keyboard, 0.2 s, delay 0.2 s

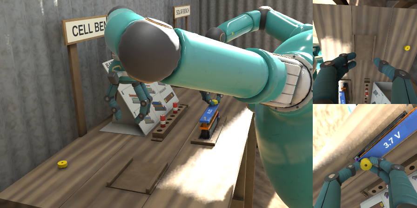R 205 375 1157, 0 100 0, -87 0 -50, 19, tips 0 -18 144, 12 18 146, -12 18 145. L -82 281 768, 0 100 0, -93 0 36, 41, tips 0 29 145, 12 -28 147, -12 -28 147. Base. Camera 1322, -1 31 95, 100 4 0

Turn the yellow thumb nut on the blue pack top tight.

R> f1 s1 e20 x16
